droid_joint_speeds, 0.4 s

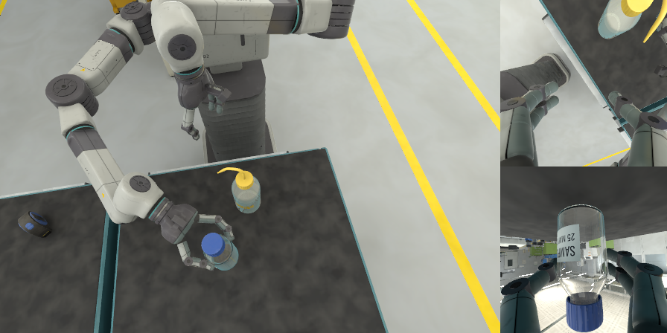R joints 99 37 -99 66 -38 27 37, 815 -84 90, 58 70 -42, -77 64 1, 61, tips 0 -41 145, 12 37 146, -12 37 146. L joints 125 6 -81 80 114 -105 -137, 529 -69 217, 1 0 -100, 81 -59 0, 75, tips 0 46 145, 12 -45 146, -12 -45 147. Torso joints 229. Camera 949 4 747, -46 3 -89, 15 99 -5

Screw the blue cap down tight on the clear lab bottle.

[-0.10, -0.55, 0.06, -0.68, 0.12, 0.11, -0.16, 0.64, 0.000, 0.000, 0.000, 0.000, 0.000, 0.000, 0.000, 0.000, 0.000, 0.00, -0.01, 0.00, 0.00, 0.00, 0.00, 0.00, 0.40, 0.000, 0.000, 0.000, 0.000, 0.000, 0.000, 0.000, 0.000, 0.000, 0.000]
